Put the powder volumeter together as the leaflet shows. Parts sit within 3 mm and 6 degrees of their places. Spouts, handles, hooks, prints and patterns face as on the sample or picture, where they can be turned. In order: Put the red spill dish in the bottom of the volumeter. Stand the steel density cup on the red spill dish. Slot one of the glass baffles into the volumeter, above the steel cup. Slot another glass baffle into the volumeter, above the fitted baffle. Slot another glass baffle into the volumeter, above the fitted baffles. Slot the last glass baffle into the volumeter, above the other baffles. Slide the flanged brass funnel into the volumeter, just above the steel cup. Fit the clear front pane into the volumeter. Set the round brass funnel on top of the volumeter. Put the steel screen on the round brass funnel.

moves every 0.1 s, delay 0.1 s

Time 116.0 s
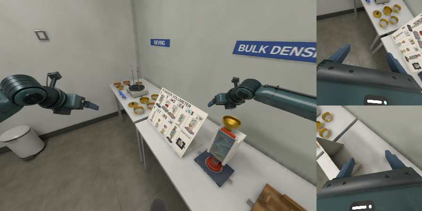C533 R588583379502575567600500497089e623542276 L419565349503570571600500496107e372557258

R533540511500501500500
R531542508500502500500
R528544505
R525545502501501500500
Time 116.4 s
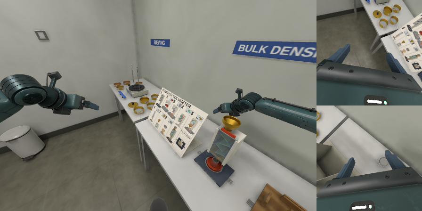C533 R601598383503575566600500495089e623547276 L419565349503570571600500496107e372557258

R522546500501501500500
R520548497500502499500
R518549494e495515502
R514547492500501500500e495515501
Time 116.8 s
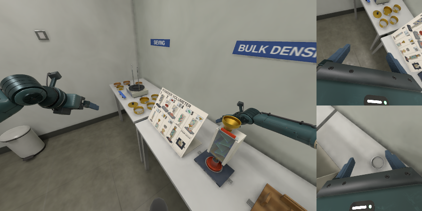C533 R611618384505574567600500493089e621554277 L419565349503570571600500496107e372557258

R511543491e495516501
R507532492500501500500e496513501
R504519496
R502509498
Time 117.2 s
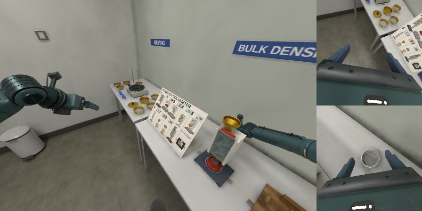C533 R615636380505574566600500492089e619561278 L419565349503570571600500496107e372557258

hold
hold
hold
hold
R498506503
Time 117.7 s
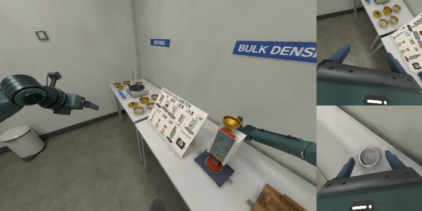C533 R616639380506574567600500492089e619562278 L419565349503570571600500496107e372557258

R497512506
R498516507
R501514506
R500508504
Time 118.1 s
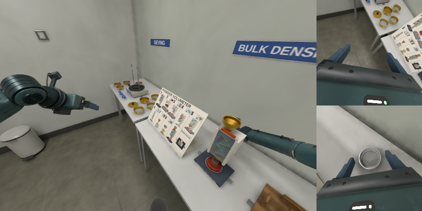C533 R615644382506575566600500491089e616564281 L419565349503570571600500496107e372557258

R500503502
hold
R500500500501500500467
hold
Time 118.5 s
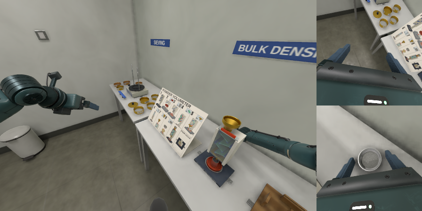C533 R615645383506574567600500491088e614566282 L419565349503570571600500496107e372557258

R500500500500500500500
hold
hold
hold
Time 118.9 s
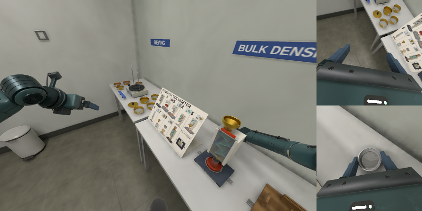C533 R615645383506574567600500492063e614566282 L419565349503570571600500496107e372557258

R500499500
R500493500
R500483499500500500490
R500469498
R500457497
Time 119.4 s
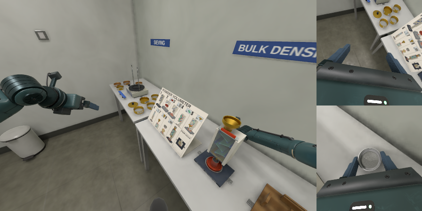C533 R615641383506574567600500492063e616564281 L419565349503570571600500496107e372557258

R500449494
R498446491
R497446489
R496447487500499501500
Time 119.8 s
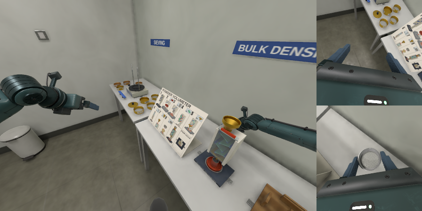C533 R615618380506574567600500492063e623554274 L419565349503570571600500496107e372557258

R495448486
R493448484e511480481
R490449483
R489450481
